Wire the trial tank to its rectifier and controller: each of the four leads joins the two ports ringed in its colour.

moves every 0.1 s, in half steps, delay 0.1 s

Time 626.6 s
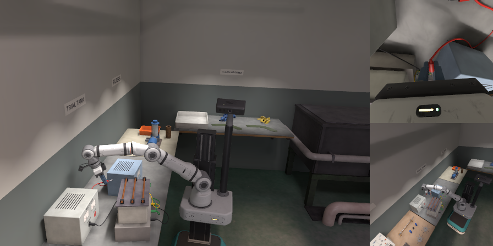C518 R390727631535592518454500589014e461677642

R516476467505418494500
R515474466506420495500
R513474465508420496500
R513474465507420498500
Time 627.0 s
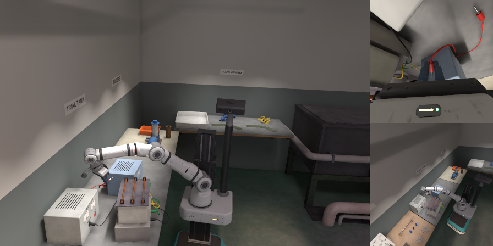C518 R393722623520589541410500543014e469670634

R513472465507418498500
R512474467508420499500
R513474465509420501500
R513474465509420501500
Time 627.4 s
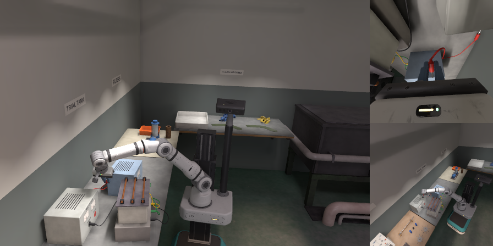C518 R396717616494586550401500488014e481659631

R513474465508418503500
R513478465506420502500
R514480463505420504500
R516484465505420506500
